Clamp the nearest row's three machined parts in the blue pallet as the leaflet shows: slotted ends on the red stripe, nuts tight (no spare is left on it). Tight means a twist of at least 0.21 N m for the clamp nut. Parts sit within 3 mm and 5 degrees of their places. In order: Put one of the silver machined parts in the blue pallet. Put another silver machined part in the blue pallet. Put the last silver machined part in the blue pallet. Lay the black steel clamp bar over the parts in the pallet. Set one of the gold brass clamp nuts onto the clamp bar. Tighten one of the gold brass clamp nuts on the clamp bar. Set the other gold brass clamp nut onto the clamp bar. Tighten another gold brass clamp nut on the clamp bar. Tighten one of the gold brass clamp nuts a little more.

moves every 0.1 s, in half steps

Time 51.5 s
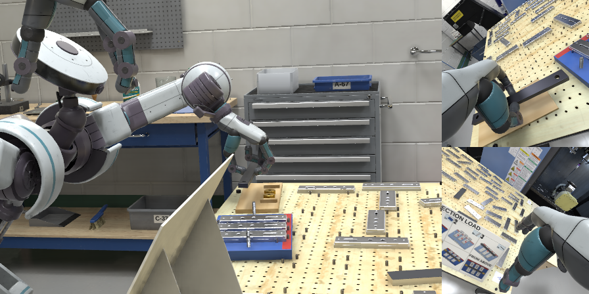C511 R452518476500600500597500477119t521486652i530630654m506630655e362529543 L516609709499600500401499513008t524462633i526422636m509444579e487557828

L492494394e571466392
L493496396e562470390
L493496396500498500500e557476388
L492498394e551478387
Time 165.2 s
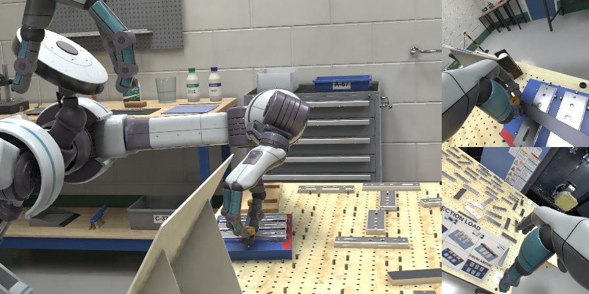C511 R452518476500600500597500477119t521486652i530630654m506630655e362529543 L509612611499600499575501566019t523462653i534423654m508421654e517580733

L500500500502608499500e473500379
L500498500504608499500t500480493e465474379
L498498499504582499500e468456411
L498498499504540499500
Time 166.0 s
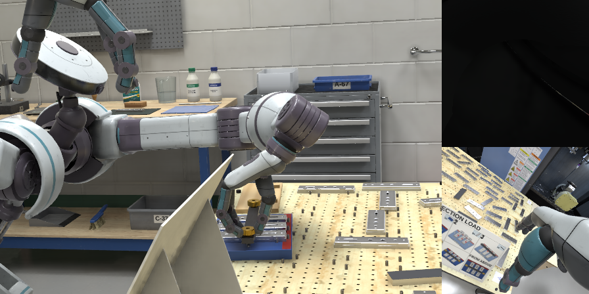C511 R452518476500600500597500477119t521486652i530630654m506630655e362529543 L510612611498600500600502494019t523463653i534424654m508422654e510576709

L498498501501498498500t501500500i500499500m500501500e500482506
L498498501501496498500t500501500m500499500e500476508
L499498502501492498500i500499500e503478510
L501500502502484499500t500500499i500499500m500499500
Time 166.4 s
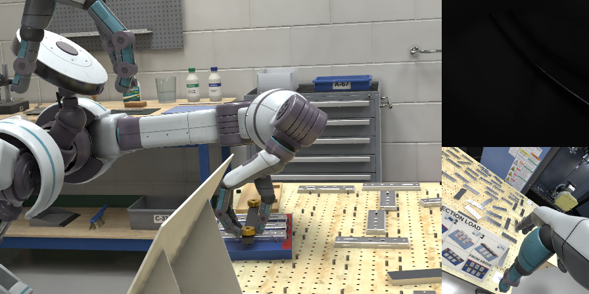C511 R451518476500600500597500477119t521486652i530630654m506630655e362529543 L509612611499600500600501496024t523466653i534423654m508421655e510572710

L501500502500470500500i500498500m500498500
L501500502500446500500t500503500i500495500m500494500
L501500502499418498500t500505501i500494501m500493500
L499500502499400498500t499506501i500494501e526492617
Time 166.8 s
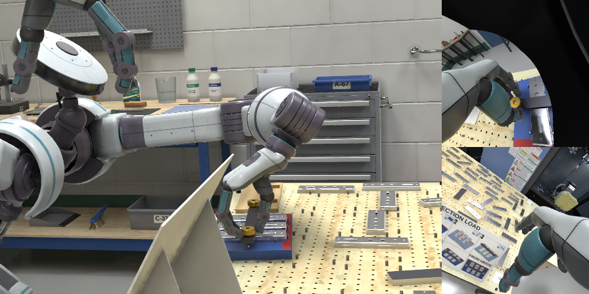C511 R452518476500600500597500477119t521486652i530630654m506630655e362529543 L509612611500600502594499535031t522468653i534418654m508416655e514573722

L499498502498394501500t499503501m501498500e519470617
L499498502496400501500t499500500
L498500501496410499500i499499500e501446591
L498500501496416499500
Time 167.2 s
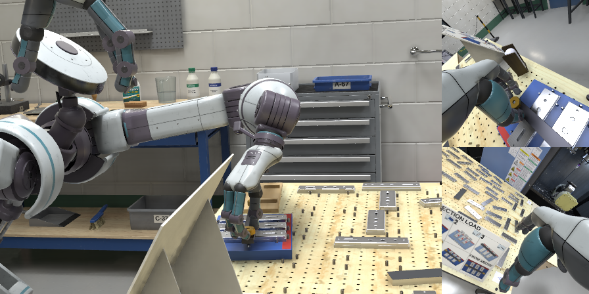C511 R451518476500600500597500477119t521486652i530630654m506630655e362529543 L509612611500600502546498589036t521471653i534414655m509414655e516564743

L498500501496424499500e486422552
L498498501496430499500
L498498499496432499500e472404517
L500500500498432499500
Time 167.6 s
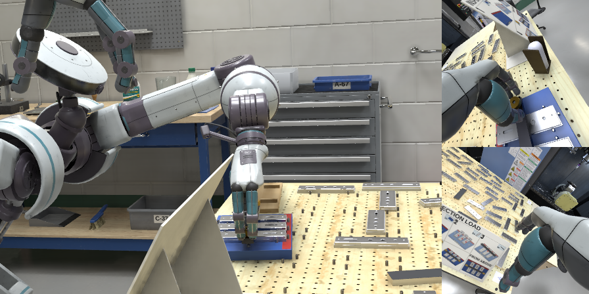C511 R452518476500600500597500477119t521486652i530630654m506630655e362529543 L509612611499600501494499600036t521470653i533414655m509414655e512545749

L500500500499434498500
L500500500499434498500e474440481
L501498498499432498500e493488475
L503500497499422498500e510530464
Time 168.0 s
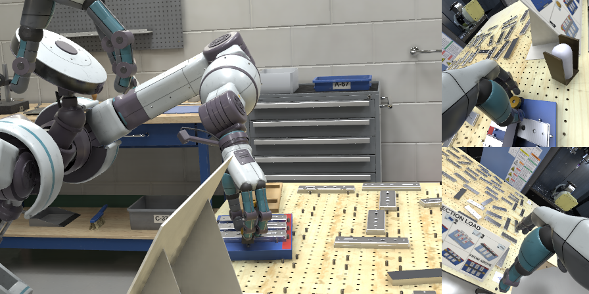C511 R451518476500600500597500477119t521486652i530630654m506630655e362529543 L508612611498600501447498585036t521470653i533414655m509414655e507534746

L504500499499412498500e505522444
L501498498501404496500
L499498496503396495500
L498498494503392495500e460468385
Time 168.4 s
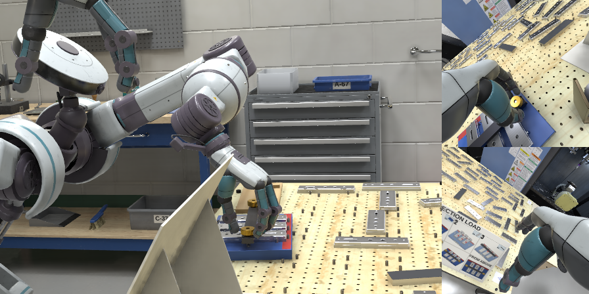C511 R452518476500600500597500477119t521486652i530630654m506630655e362528543 L509612611498600499405498530036t521470653i533414655m509414655e506534731

L501500496503392497500
L503498497503392497500e490552393
L504500499504394499500e498578401
L502504501504428499500
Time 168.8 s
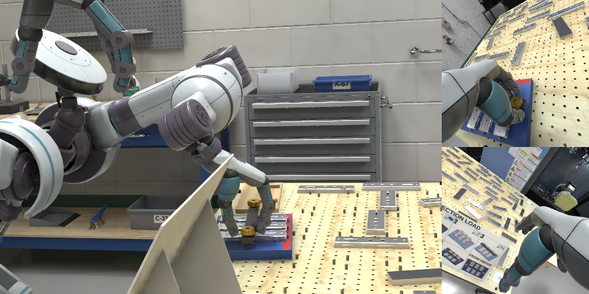C511 R451518476500600500597500477119t521486652i530630654m506630655e362529543 L509612610498600498412497452036t521470653i533414655m509414655e502542710

L499500498505472496500
L498498501503494497500
hold
Lt500499500i500501500m500501500
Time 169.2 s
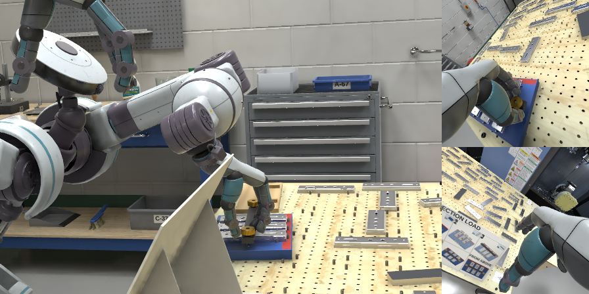C511 R451517476500600500597500477119t521486652i530630654m506630655e362529543 L509612610500600500419499441036t521470653i533414655m509414654e501543706

Lt500495500i500505500m500505500
Lt500492500i500508500m500508500
L500498500t500489500i500510500m500510500
L498498501500502500500t501494499i500503499m500503499
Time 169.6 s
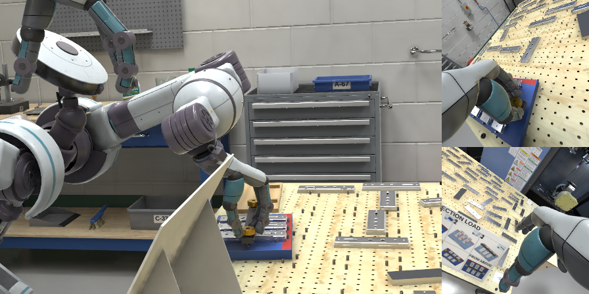C511 R452518476500600500597500477119t521486652i530630654m506630655e362529543 L509612610500600500419500441023t521464654i533421655m509420655e501543706

Lt502482494i499507497m499508496
Lt503470489i498513495m499514493
L500498500500502500500t503467487i498516495m499516493
L501498502500506500500t503472490i498514496m499514494
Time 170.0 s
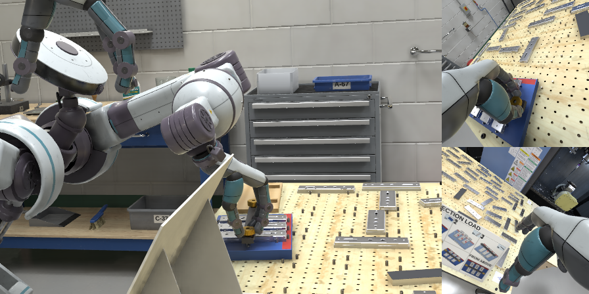C511 R452518476500600500597500477119t521486652i530630654m506630655e362529543 L509612610499600500418500443019t522461653i534422654m509421654e501543706

L501498502500518500500t502478493i498511497m499512496
L500498500500536500500t502476491i498512496m499512495
L500498500500564500500t502472490i498514496m499513495
L499498502500592500500t501477492i498512496m500511495e526492584
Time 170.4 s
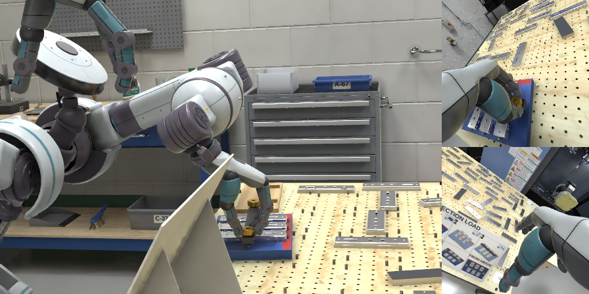C511 R452518476500600500597500477119t521486652i530630654m506630655e362529543 L509612610500600501405500468019t522462653i533422654m508422654e504542713

L499498502499606502500t501475492m500512495
L499498502499610502500t502472490i498514495m500513494e537522614
L499498502497606503500t502469488i498516494m499515493e535534613
L499498502497602503500t502467487i498517494m499516493
